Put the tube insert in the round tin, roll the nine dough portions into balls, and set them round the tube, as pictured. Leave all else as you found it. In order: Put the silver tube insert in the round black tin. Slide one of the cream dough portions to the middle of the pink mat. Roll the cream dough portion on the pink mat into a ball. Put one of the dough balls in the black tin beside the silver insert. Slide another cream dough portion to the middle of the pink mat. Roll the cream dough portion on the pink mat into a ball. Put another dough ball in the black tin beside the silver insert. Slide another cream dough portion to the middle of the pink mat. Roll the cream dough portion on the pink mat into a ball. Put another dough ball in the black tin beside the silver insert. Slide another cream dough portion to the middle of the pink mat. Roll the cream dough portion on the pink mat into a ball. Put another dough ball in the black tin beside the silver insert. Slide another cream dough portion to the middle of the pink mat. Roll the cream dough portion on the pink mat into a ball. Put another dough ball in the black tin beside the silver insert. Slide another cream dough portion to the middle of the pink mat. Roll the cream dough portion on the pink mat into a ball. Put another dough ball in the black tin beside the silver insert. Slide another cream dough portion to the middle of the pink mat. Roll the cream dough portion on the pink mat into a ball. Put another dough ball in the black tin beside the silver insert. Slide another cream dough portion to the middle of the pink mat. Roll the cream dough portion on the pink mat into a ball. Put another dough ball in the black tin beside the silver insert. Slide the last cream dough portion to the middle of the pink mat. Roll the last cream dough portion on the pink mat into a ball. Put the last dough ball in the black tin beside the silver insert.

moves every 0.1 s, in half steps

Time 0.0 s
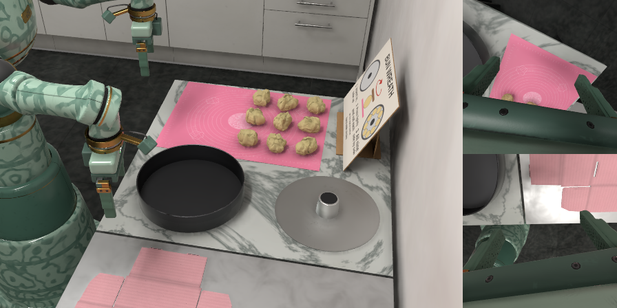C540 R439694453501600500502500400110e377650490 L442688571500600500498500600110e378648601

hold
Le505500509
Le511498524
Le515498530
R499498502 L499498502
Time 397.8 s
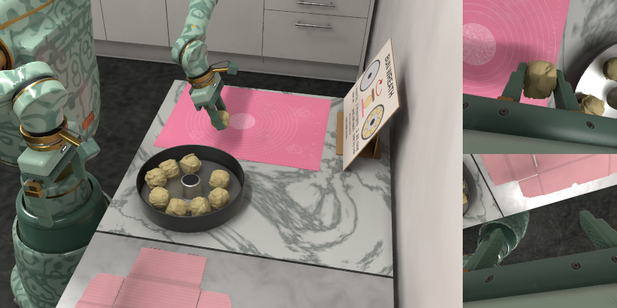C540 R426667421501600500475500403110e354605412 L492720545538592490475500403042e474647622

L476492394500508500500
L477494392500508500500
L479510402498510499500
L480538420498508499500
L485560448
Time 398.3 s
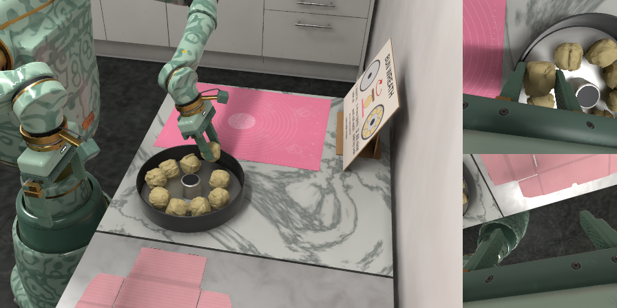C540 R426667421501600500475500403110e354605412 L486725519537592488468500405041e477651596

L494566478498502499500
L499556497
L498540504
L500522504
L499510502500500500497
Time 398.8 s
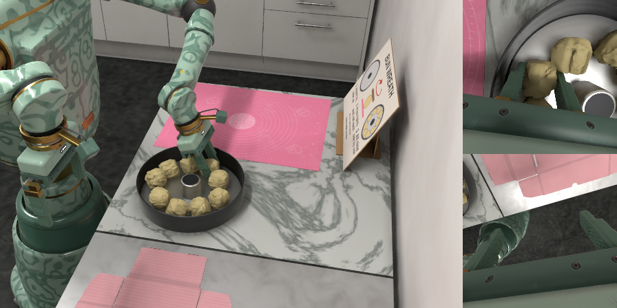C540 R426666421501600500475500403110e354605412 L485736518537592487467500405040e475659592

L501504503500500500509
hold
hold
hold
hold
L501502503502500501516
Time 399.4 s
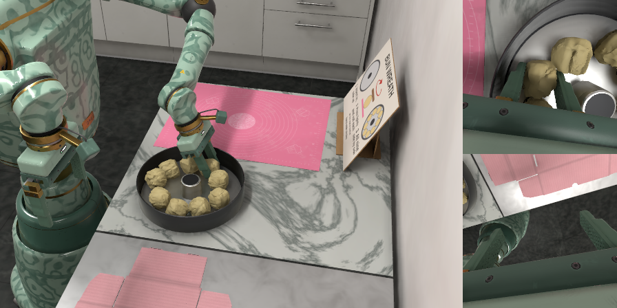C540 R426667421501600500475500403110e354605412 L485736518537592487467500405054e475660592

hold
hold
hold
L500492500
L500480500
L499466502
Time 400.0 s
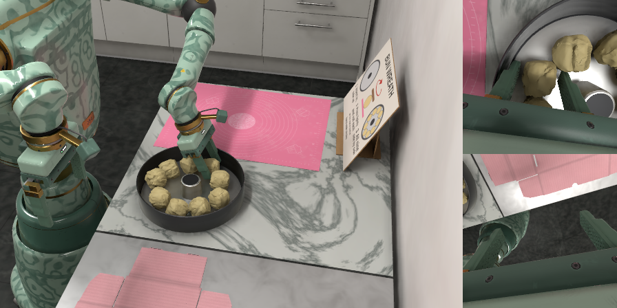C540 R426667421501600500475500403110e354605412 L486734518537592487467500406056e476658592

L499452502
L500444500
L500444500
L500456500
hold
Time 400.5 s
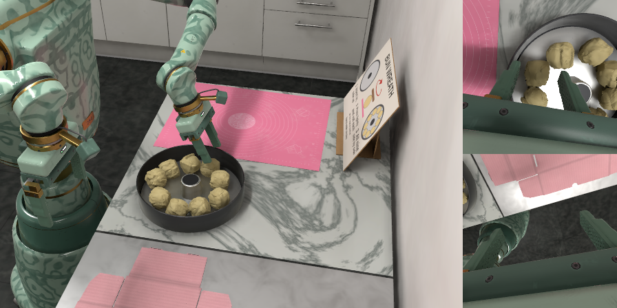C540 R426667421501600500475500403110e354605412 L486721518537592487467500406056e477650593

L499496502
hold
hold
Le503480493
Le504456485
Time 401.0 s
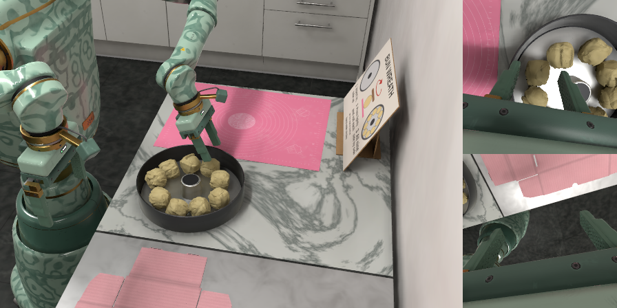C540 R426667421501600500475500403110e354605412 L486721518537592487467500406056e478648593

Le502446479
L500498500e499442476
L496488498499500497540e498448475
L487470494498500495540e497458486
L474454489496500489537
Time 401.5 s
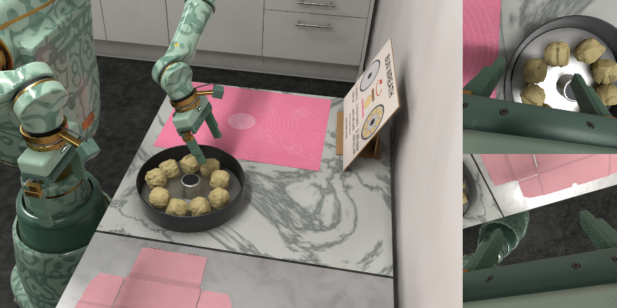C540 R426667421501600500475500403110e354605412 L484716517540591486467500405097e478634587

L460442483494500484500
L447442477494500482500
L438450471494500482500
L432460471494500482500
L428464469494500482500
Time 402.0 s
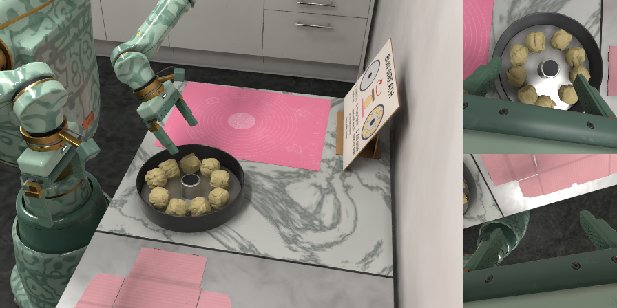C540 R426667421501600500475500403110e354605412 L468703510554582481467500406105e474623575

L434468472496500485500
L447474477497500488500
L464484487497500492500
L485494496
hold
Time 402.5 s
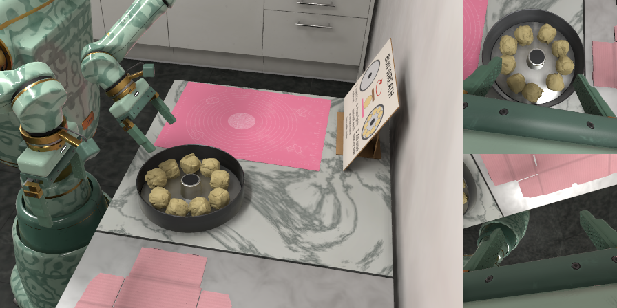C540 R426667421501600500475500403110e354605412 L458698506560577479467500406105e466617562

hold
hold
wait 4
L498498499501500498500
hold
L499500502
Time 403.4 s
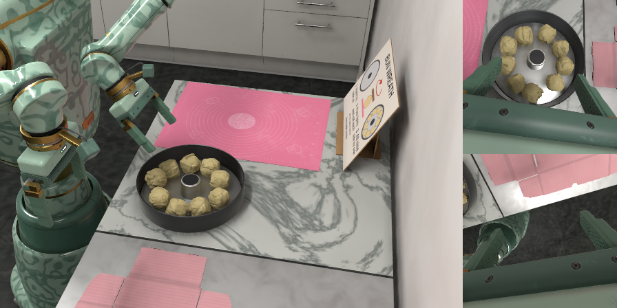C540 R426667421501600500475500403110e354605412 L458698506561577479467500406105e466617561

hold
hold
hold
hold
hold
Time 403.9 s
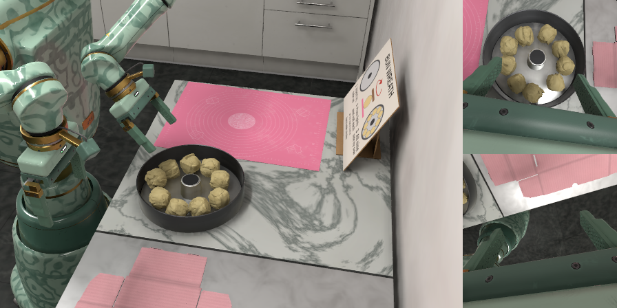C540 R426667421501600500475500403110e354605412 L458698506561577479467500406105e466617561

done
